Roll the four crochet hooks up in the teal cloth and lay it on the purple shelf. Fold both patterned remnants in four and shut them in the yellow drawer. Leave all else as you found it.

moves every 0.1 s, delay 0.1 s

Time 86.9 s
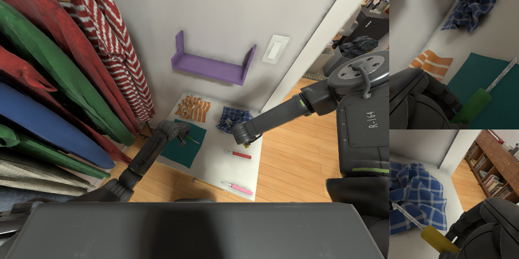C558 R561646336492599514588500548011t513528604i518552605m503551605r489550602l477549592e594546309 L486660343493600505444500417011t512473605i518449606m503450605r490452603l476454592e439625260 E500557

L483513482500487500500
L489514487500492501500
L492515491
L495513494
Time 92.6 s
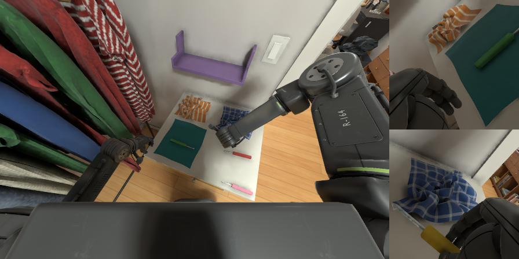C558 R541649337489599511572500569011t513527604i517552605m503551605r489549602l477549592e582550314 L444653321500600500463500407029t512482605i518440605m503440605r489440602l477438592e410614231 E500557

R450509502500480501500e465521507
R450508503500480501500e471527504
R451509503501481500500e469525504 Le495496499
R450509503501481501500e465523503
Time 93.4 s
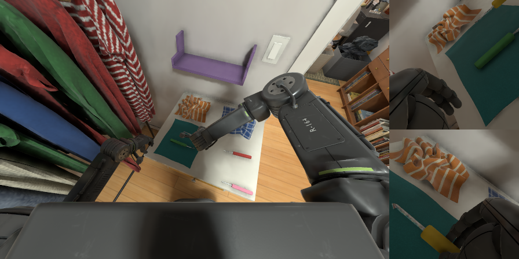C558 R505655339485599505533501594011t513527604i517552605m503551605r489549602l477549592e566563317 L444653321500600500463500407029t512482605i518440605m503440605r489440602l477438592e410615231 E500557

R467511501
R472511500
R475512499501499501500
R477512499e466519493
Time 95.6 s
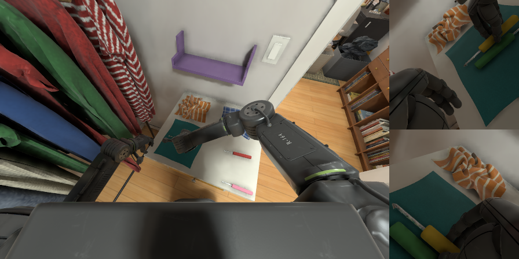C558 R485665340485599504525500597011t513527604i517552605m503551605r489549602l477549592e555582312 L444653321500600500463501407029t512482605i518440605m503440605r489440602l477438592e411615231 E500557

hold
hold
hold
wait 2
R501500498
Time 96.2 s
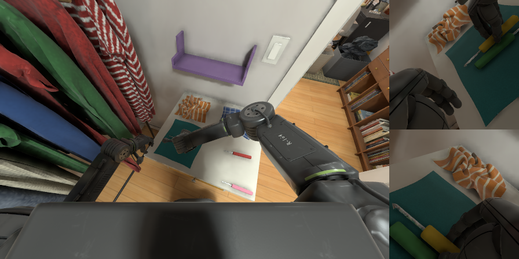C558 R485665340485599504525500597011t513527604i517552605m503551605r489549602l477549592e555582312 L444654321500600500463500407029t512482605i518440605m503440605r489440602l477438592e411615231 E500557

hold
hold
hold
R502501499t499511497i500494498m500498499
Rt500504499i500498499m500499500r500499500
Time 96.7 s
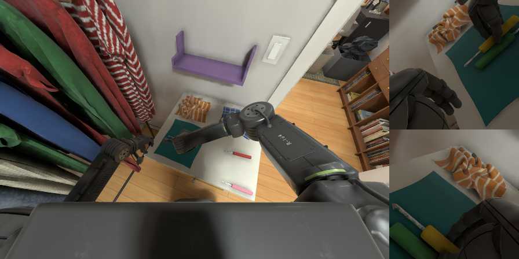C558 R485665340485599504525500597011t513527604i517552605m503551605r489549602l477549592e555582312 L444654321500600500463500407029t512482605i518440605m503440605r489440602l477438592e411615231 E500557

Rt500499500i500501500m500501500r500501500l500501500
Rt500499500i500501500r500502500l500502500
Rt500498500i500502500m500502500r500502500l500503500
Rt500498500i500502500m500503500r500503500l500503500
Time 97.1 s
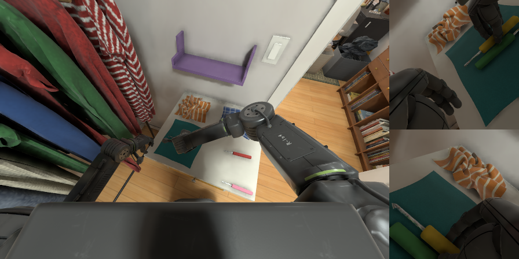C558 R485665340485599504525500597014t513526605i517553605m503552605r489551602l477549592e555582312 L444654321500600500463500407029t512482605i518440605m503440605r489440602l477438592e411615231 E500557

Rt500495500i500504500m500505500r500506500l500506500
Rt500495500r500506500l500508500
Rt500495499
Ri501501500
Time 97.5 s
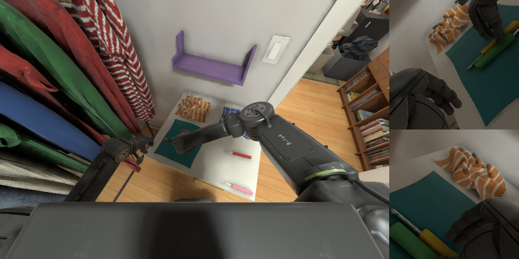C558 R485665340485599504525500597022t513522605i517557605m503557605r489556602l476556592e555582312 L444654321500600500463500407029t512482605i518440605m503440605r489440602l477438592e411615231 E500557

Rt500499500
Rt500501500
hold
Rt500501500
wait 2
R502497499
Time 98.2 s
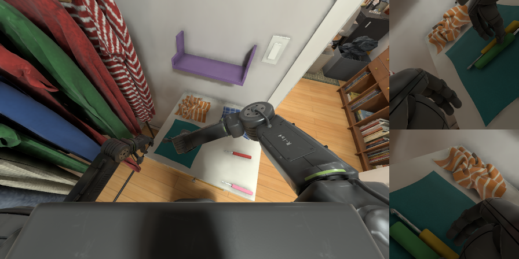C558 R485665340485599504525500597024t513521604i518558605m503557605r489558602l476559592e555582312 L444654321500600500463500407029t512482605i518440605m503440605r489440602l477438592e411615231 E500557

R502494499
R502489499
R504485499
R512480500
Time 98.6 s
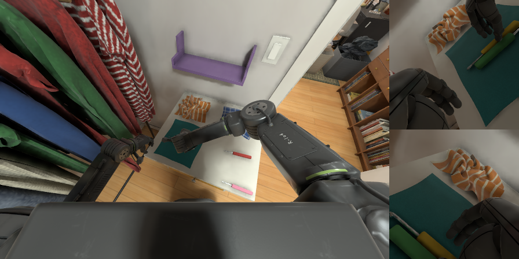C558 R485662340485599504525500597024t513521604i518558605m503557605r489558602l476559592e555581312 L444654321500600500463500407029t512482605i518440605m503440605r489440602l477438592e411615231 E500557

R521476501
R525477501
R523482501
R515489500
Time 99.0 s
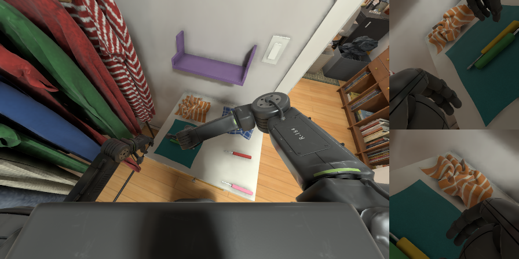C558 R491654340484599504525500597024t513521604i518558605m503557605r489558602l476559592e562576314 L444654321500600500463500407029t512482605i518440605m503440605r489440602l477438592e411615231 E500557

hold
hold
hold
hold
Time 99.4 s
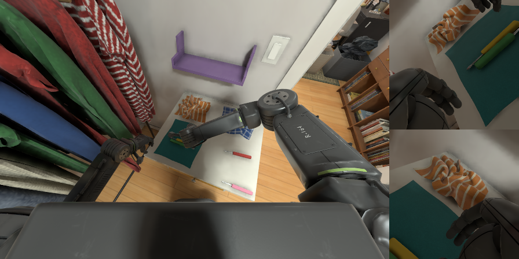C558 R493652340485599504524500597024t513521604i518558605m503557605r489558602l476559592e565573315 L444654321500600500463500407029t512482605i518440605m503440605r489440602l477438592e411615231 E500557

hold
R511500497t500495500i500505500m500505500r500505500l500506500
R522499495
R537497493500501499500
R548496491e518482502
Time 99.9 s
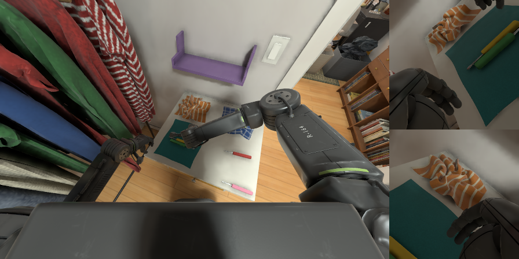C558 R496652340485599504525500597031t513517604i518561605m503561605r489561602l476564592e568573315 L444654321500600500463501407029t512482605i518440605m503440605r489440602l477438592e411615231 E500557

R554495490500501499500e522478501
R557495489499501499500e526479498
R557495489499501499500
R557495489
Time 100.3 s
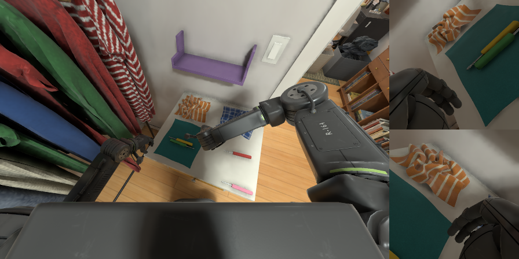C558 R515649336486599504526500597034t513516604i518563605m503562605r489563602l476565592e585564313 L444653321500600500463500407029t512482605i518440605m503440605r489440602l477438592e410615231 E500557

R557495489500501499500
R557496489500501498500e533492484
R557496489500502498500
R555496489
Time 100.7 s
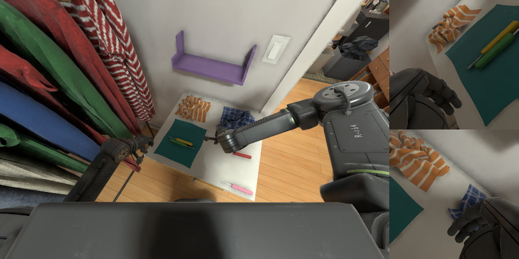C558 R535648333487599504527500596034t513516604i518563605m503562605r489563602l476565592e602561305 L444653321500600500463501407029t512482605i518440605m503440605r489440602l477438592e410615231 E500557

R547496490e527494480
R537497493e520501482
R522499496e509502492
R511500498e497503502
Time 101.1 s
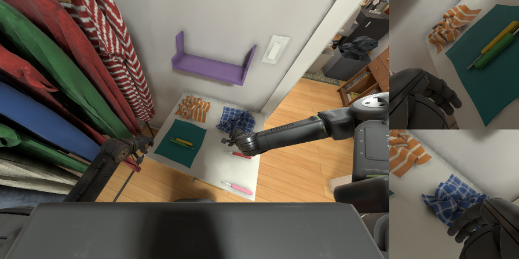C558 R550646330488599504528500596034t513516604i518563605m503562605r489563602l476565592e614560295 L444653322500600500463500407029t512482605i518440605m503440605r489440602l477438592e410615231 E500557

Re492502508
hold
hold
hold
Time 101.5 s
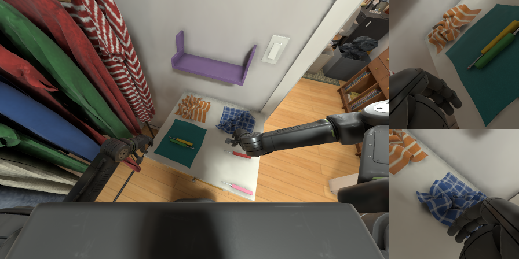C558 R551646330488599503528500596034t513516604i518563605m503562605r489563602l476565592e615560294 L444653322500600500463500407029t512482605i518440605m503440605r489440602l477438592e410615231 E500557

hold
hold
R502502500
hold
hold
R502501500
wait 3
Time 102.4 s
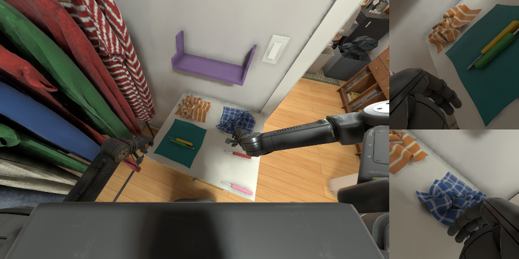C558 R551646330488599503528500596034t513516604i518563605m503562605r489563602l476565592e615560294 L444653322500600500463500407029t512482605i518440605m503440605r489440602l477438592e410615231 E500557

R499503498499501501500
R494506495496501503500e486506513
R488509492493502505500e486512512
R482511488490502508500e486518510
R475513484488503511500e485524509
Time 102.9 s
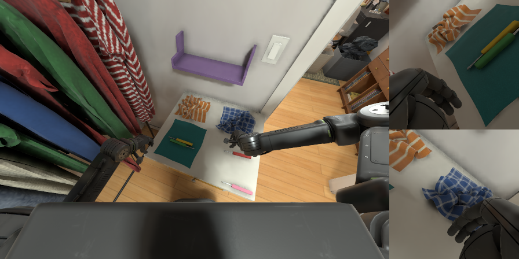C558 R548648328484599498529506595034t513516604i518563605m503562605r489563602l476565592e614562294 L444653322500600500463500407029t512482605i518440605m503440605r489440602l477438592e410615231 E500557

R468514480485504514500e485529507
R463513477482505517500e485534504
R459511475479507520500e485538500
R456508473477509523500e485542496
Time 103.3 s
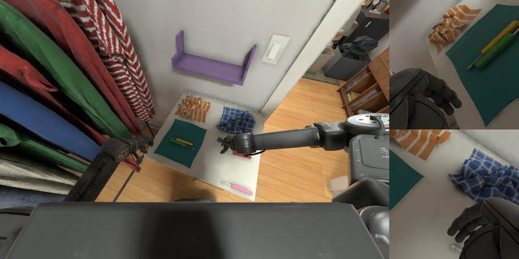C558 R536652321468593481531529590034t513516604i518563605m503562605r489563602l476565592e613571293 L444653322500600500463500407029t512482605i518440605m503440605r489440602l477438592e410615231 E500557

R453503474475510527500e485545491
R454497476474513530500e486547485
R457490481474515533500e486549478
R464485488473519535500e487549471
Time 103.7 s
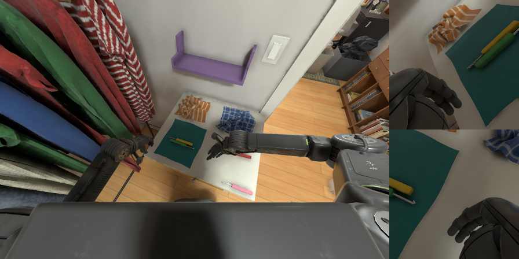C558 R518652311438569462527564572034t513516604i518563605m503562605r489563602l476565592e612584287 L444653321500600500463500407029t512482605i518440605m503440605r489440602l477438592e410615231 E500557

R473481497474522537500e487548464
R487478508474526538500e488545458
R500475519474533541500e489541452
R508458536469547551500e486539449
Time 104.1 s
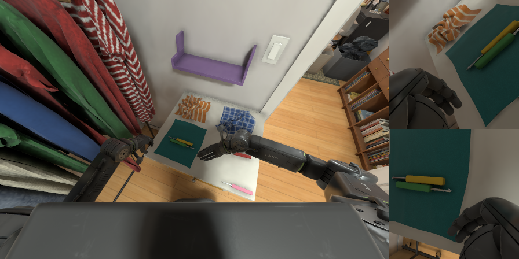C558 R508643311408523468508590542034t513516604i518563605m503562605r489563602l476565592e611599273 L444653322500600500463500407029t512482605i518440605m503440605r489440602l477438592e410615231 E500557

R515434558457563565500e481537452
R529419574443571578500e475533461
R551425578434570587500e472529470
R574449570432564593500
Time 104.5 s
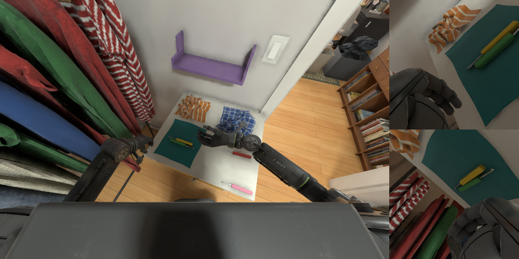C558 R512617334423455545451587504034t513516604i518563605m503562605r489563602l476565592e608610255 L444653322500600500463500407029t512482605i518440605m503440605r489440602l477438592e410615231 E500557

R589481554434558595500
R595513533437554595500
R589539512442550592500e480512483
R577556491447548587500e479512482
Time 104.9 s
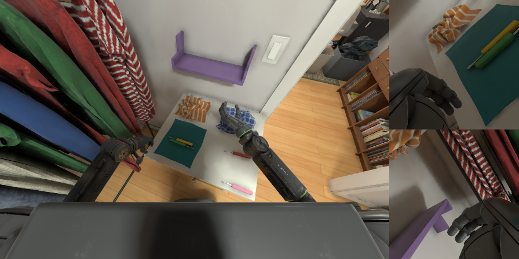C558 R545611354522489597403500522034t513516604i518563605m503562605r489563602l476565592e600618243 L444653322500600500463500407029t512482605i518440605m503440605r489440602l477438592e410615231 E500557

R561564474452547580500e477512481
R544565462457545573500e475512482
R528561455461542564500e474511483
R516553451465539556500e474511485
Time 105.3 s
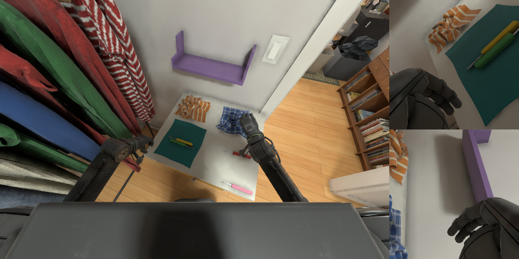C558 R566635345537572558457458580034t513516604i518563605m503562605r489563602l476565592e596619234 L444653322500600500463500407029t512482605i518440605m503440605r489440602l477438592e410615231 E500557

R507543452469535547500e475510487
R501534456473530538500e477509491
R497525463478524529500e479508494
R496518470483518522500e482507497
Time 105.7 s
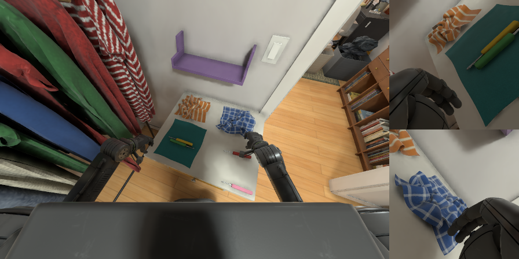C558 R568650328504599517512483598034t513516604i518563605m503562605r489563602l476565592e592621227 L444653322500600500463500407029t512482605i518440605m503440605r489440602l477438592e410615231 E500557

R497512479488513515500e485506500
R499507488493507508500
hold
hold
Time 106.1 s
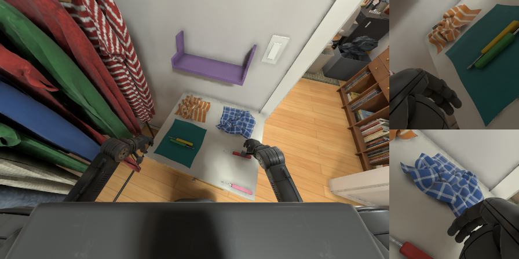C558 R566653321489599504528499596034t513516604i518563605m503562605r489563602l476565592e589621224 L444653322500600500463500407029t513482605i518440605m503440605r489440602l477438592e410615231 E500557

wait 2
R501502499500500500500
R501506499500499500500t500502500r501498500l501498500
R500514500500496501500t500507500i500497500m500499500
R499524501500493501500t500501500i499500500m500500501
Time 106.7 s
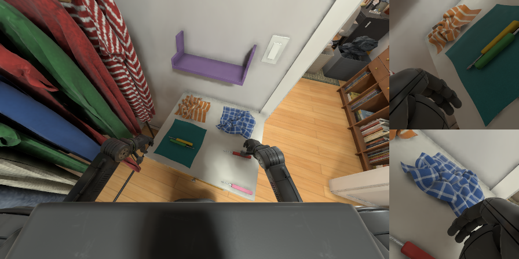C558 R566654321488599504528500596034t513516604i518563605m503562605r489563602l477565592e589621224 L444653322500600500463500407029t512482605i518440605m503440605r489440602l477438592e410615231 E500557

R499532502500490502500t500506499i500497500m500498500l500499500
R499533502500491501500t500498500i500499500
R500527501
R501519500
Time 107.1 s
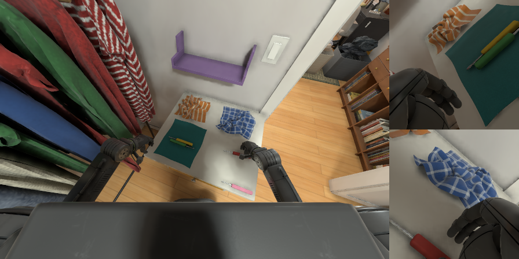C558 R565664322487599502518500598028t513520604i518560605m503561605r490561602l477563592e591620225 L444653322500600500463500407029t512482605i518440605m503440605r489440602l477438592e410615231 E500557

R501513499
R501509499
hold
hold
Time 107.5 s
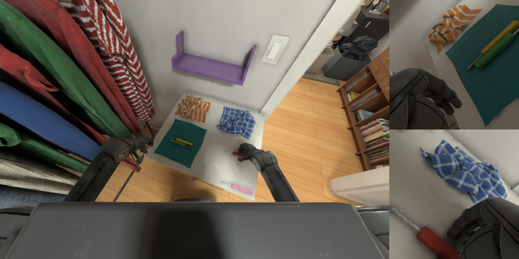C558 R565668322487599502517500599030t513518604i518560605m503561605r490561602l477563592e591621225 L444653322500600500463500407029t512482605i518440605m503440605r489440602l477438592e410615231 E500557

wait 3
R501502499
R501502498
hold
hold
R501502499
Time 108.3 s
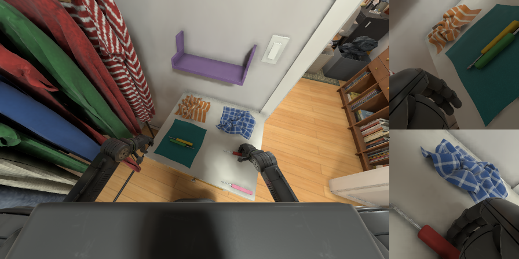C558 R565668322487599502517500599030t513518604i518560605m503560605r490561602l477563592e591621225 L444653322500600500463500407029t512482605i518440605m503440605r489440602l477438592e410615231 E500557

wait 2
Rt500504500i500496500m500496500r500495500l500495500
hold
Ri500496500m500496500r500495500l500495500
Rt500503500i500496500m500496500r500495500l500495500
Rt500503500i500496500m500496500r500495500l500495500
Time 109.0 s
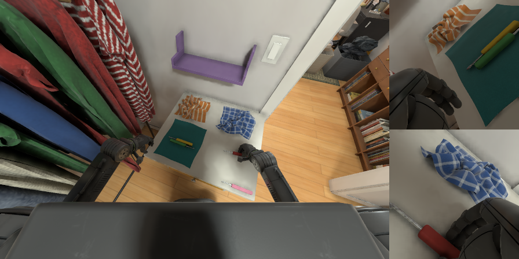C558 R565668322487599502517500599022t513522604i518556605m503556605r490556602l477558592e591621225 L444653322500600500463500407029t512482605i518440605m503440605r489440602l477438592e410615231 E500557

Rt500503500i500496500m500496500r500495500l500495500
Rt500503500i500496500m500496500r500495500l500495500
Rt500504500i500496500m500496500r500495500l500495500
Rt500499500i500499500m500496500r500495500l500495500
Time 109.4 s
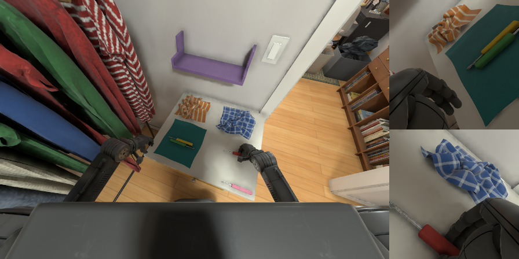C558 R565668322487599502517500599015t513524604i518552605m503551605r490550602l477551592e591621225 L444653322500600500463500407029t512482605i518440605m503440605r489440602l477438592e410615231 E500557

Ri500501500m500495500r500499500l500495500
Rm500495500l500495500
Rt500503500i500499500m500501500r500499499l500499500
Rt500510498i500496499m500500499
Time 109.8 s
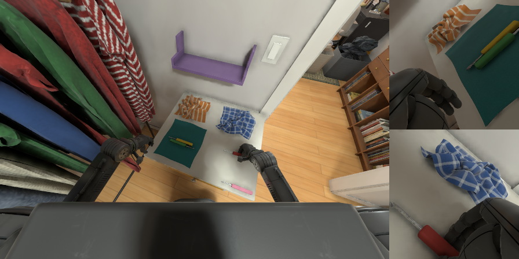C558 R565668322487599502517500599015t513522605i518552605m503548606r490547602l476546592e591621225 L444653322500600500463500407029t512482605i518440605m503440605r489440602l477438592e410615231 E500557

Rt501515496i500493498m500499499
Rt501516495i500492497m500496498
Rr500498499
Rt500514496i499491497m501495498l500499500
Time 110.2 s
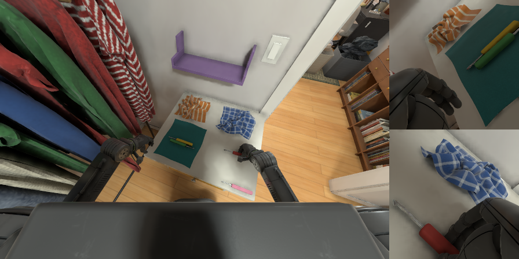C558 R565668322487599502517500599012t514526604i518551605m503549605r490547602l476546592e591621225 L444653322500600500463500407029t512482605i518440605m503440605r489440602l477438592e410615231 E500557

hold
hold
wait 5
R501499499
R501496499
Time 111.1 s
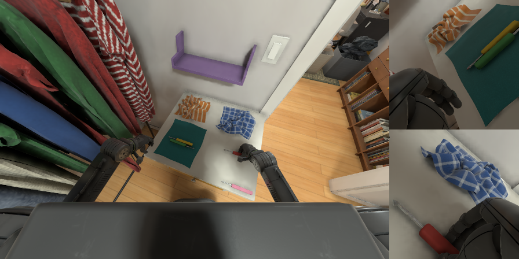C558 R565668322487599502517500599011t514525604i517550605m504548605r490547602l476545592e591621225 L444653322500600500463500407029t512482605i518440605m503440605r489440602l477438592e410615231 E500557

R498491499
R492488500
R478485502500501501500
R464483504501502501500
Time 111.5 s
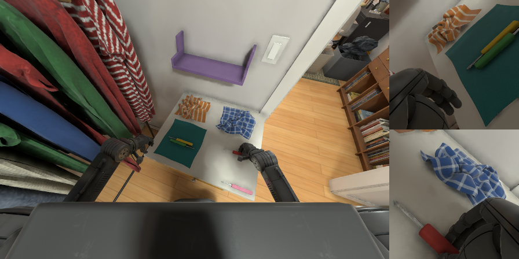C558 R564665322487599502517500599011t514525604i517550605m504549605r490547602l476545592e590621225 L444653322500600500463500407029t512482605i518440605m503440605r489440602l477438592e410615231 E500557

R453482506501502502500
R450482506500502501500
R449484506500503501500e460514524
R449486506e466511527
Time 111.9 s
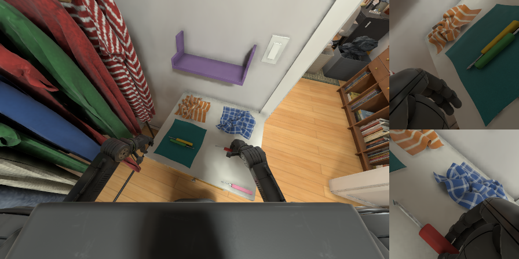C558 R549659324486599503519500598011t514526604i517550605m504549605r490547602l476545592e580625228 L444653322500600500463500407029t512482605i518440605m503440605r489440602l477438592e410615231 E500557

R449492507500502501500e463510527
R448497508e455509526
R447500508500501501500e450507524
R446501508e449504523
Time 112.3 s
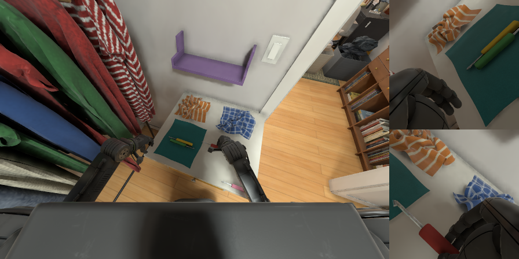C558 R531655326485599503522500598011t514526604i517550605m504549605r490547602l476545592e570628235 L444653322500600500463500407029t512482605i518440605m503440605r489440602l477438592e410615231 E500557

R446502508500501501500e451501524
R446502508e462499532
R447501508e473497542
R448501508e479494548
